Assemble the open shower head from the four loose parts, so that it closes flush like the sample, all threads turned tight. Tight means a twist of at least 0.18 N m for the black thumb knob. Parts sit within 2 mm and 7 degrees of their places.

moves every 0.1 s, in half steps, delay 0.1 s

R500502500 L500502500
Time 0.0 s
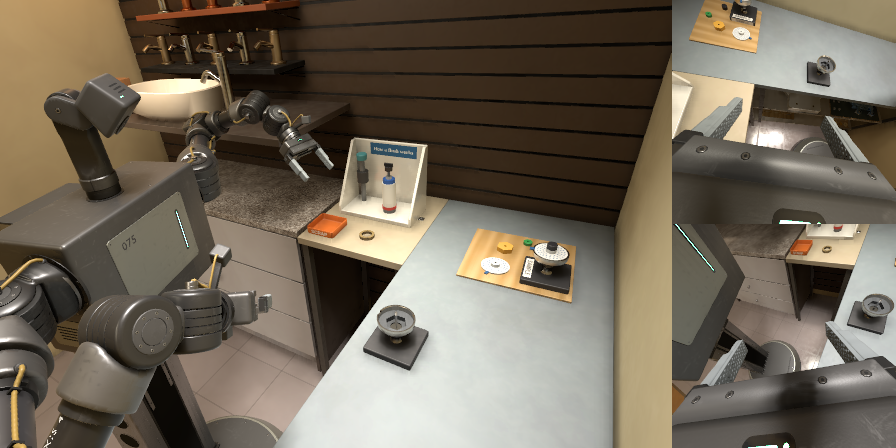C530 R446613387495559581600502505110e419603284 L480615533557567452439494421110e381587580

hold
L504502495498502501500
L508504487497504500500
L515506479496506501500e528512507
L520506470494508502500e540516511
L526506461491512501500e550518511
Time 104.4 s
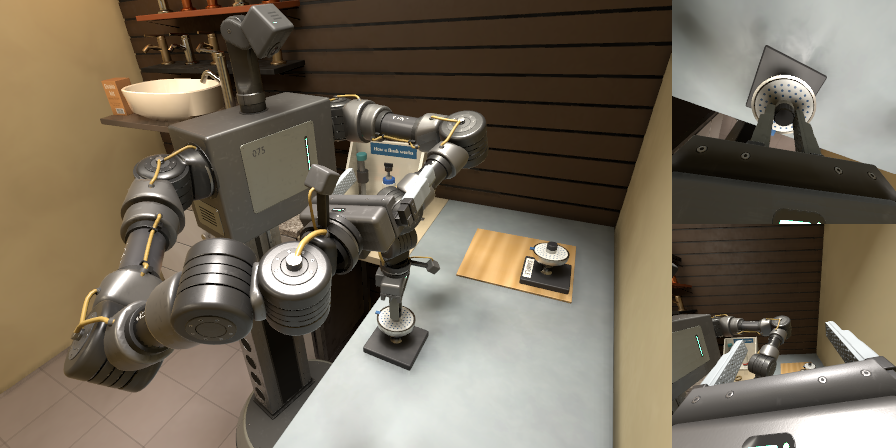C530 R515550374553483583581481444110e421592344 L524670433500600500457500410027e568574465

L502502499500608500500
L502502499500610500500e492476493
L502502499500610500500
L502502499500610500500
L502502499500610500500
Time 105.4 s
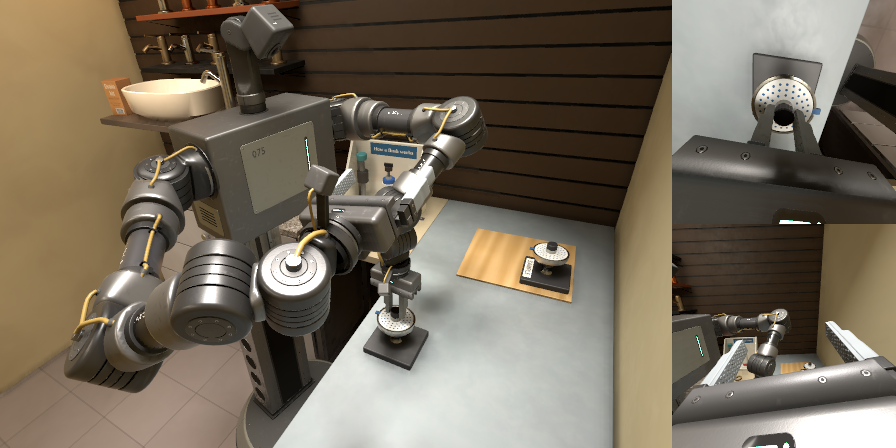C530 R515550374553483583581481444110e421592344 L524670433500600500427500568027e564565462

L502500499500604500500e491476494
L502500499500598500500
L503500498500586500500
L503500498500562500500
L503500498500532500500
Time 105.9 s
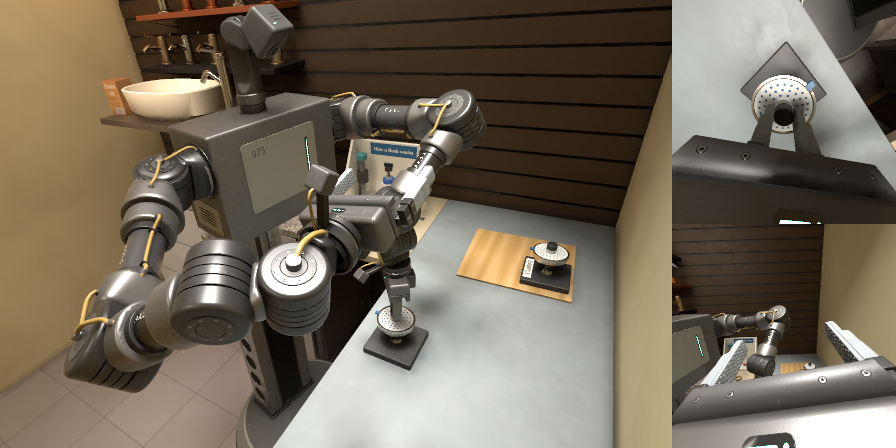C530 R515550374553483583581481444110e421592344 L524670433500600500495500600027e562561460

hold
hold
hold
L503500498499502498521
hold
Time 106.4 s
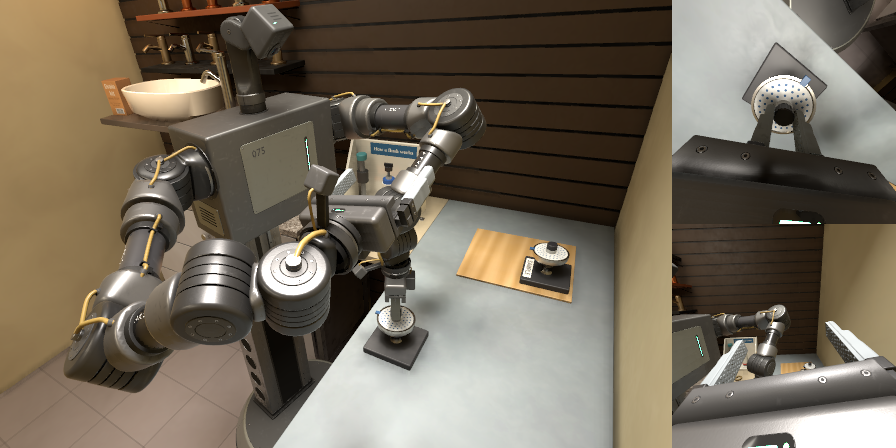C530 R515550374553483583581481444110e421592344 L524670433500600501515500599027e562561460

hold
hold
hold
L498502501
L498496501
L500488500
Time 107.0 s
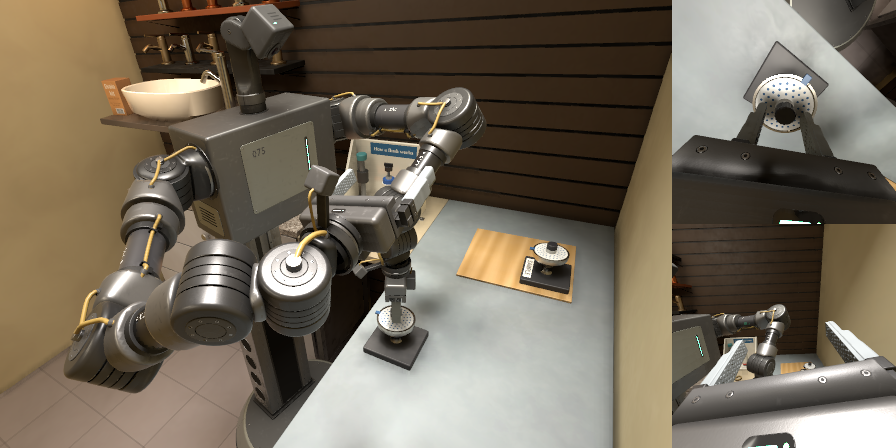C530 R515550374553483583581481444110e421592344 L525670433500600500516500599048e562560460

L500470500497500500532
L501452502492500499500e501450514
L500438503482500496500e505436524
L497434510472500493500e510438530
L495442516469500491500
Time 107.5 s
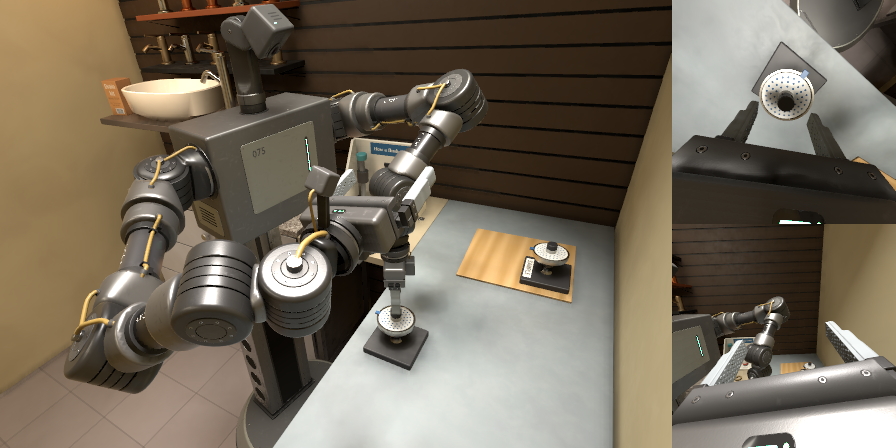C530 R515550374553483583581481444110e421592344 L525659433502600492516508598076e562552463

L494460526470500492500
L492482530476500495500
L493498528485500496500
L494504519
hold
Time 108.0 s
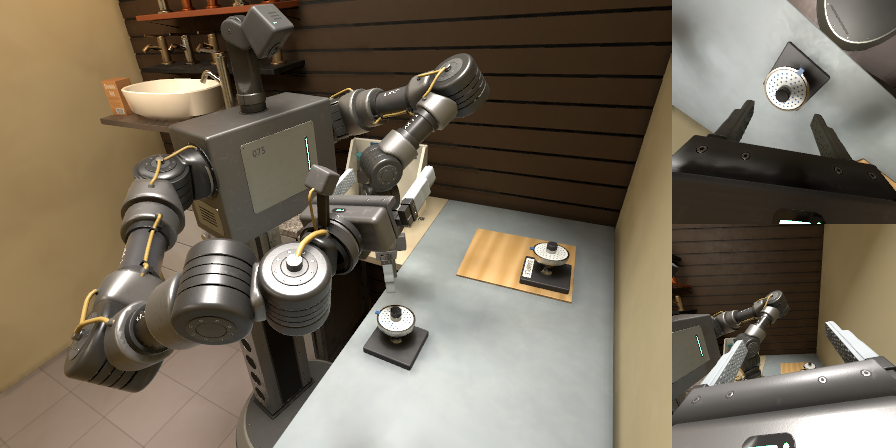C530 R515550374553483583581481444110e421592344 L523652439508596471517527595080e564545467

L500504503500500500500
hold
hold
L500502500
hold
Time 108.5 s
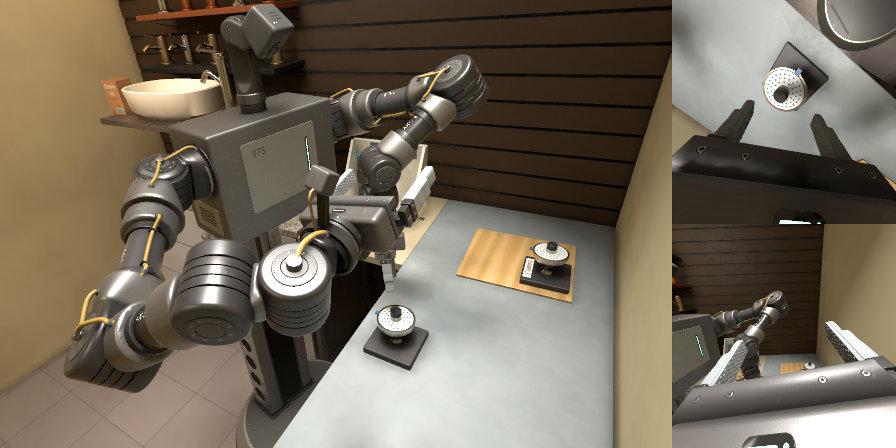C530 R515550374553483583581481444110e421592344 L523652440508596471517527595080e563545466

hold
hold
hold
hold
hold
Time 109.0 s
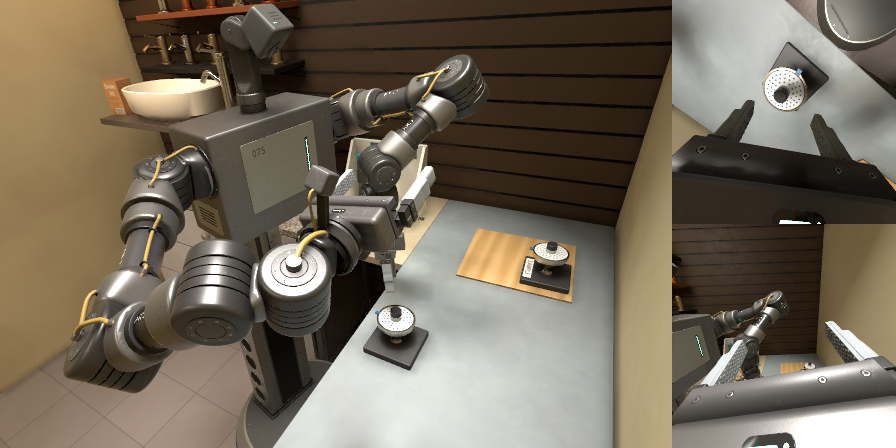C530 R515550374553483583581481444110e421592344 L523652440508596471517527595080e563545466

hold
hold
hold
hold
hold
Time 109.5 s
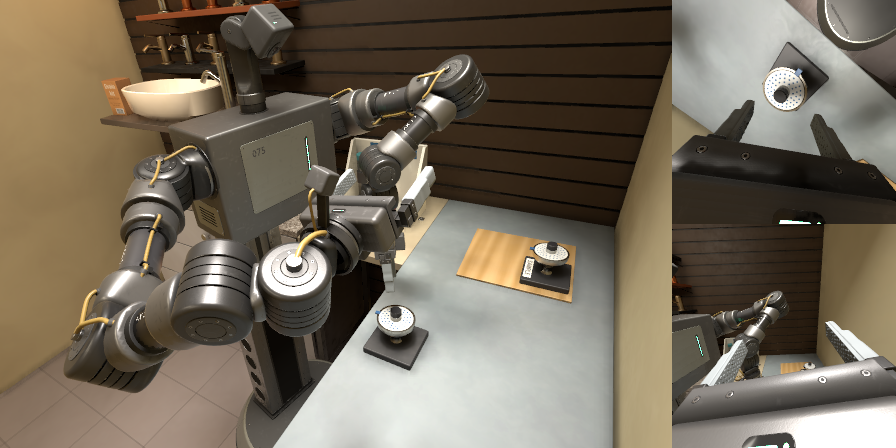C530 R515550374553483583581481444110e421592344 L523652440508596471517527595080e563545466

done
